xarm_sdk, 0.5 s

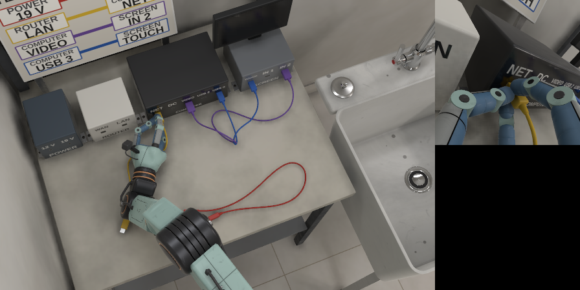R 699 -19 50, 81 -59 -4, -59 -81 2, 1, tips 0 0 142, 12 5 145, -11 5 145. Base. Camera 83 145 1454, 31 -18 -93, -48 -88 1
arm.set_servo_cartesian([699.1, -18.8, 49.6, 154.0, -87.7, -10.0])
arm.set_gripper_position(6)
arm.move_thumb(0.0, -0.1, 141.7)
arm.move_index(11.9, 5.5, 145.3)
arm.move_middle(-11.2, 4.9, 145.5)
base.move(0.0, 0.0, 0.0)

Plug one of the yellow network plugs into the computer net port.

arm.set_servo_cartesian([701.3, -16.0, 51.7, 152.8, -84.5, -8.9])
arm.set_gripper_position(111)
arm.move_thumb(0.0, -19.8, 146.8)
arm.move_index(16.8, 9.6, 146.4)
arm.move_middle(-16.9, 9.9, 146.7)
base.move(0.2, -0.2, -0.1)
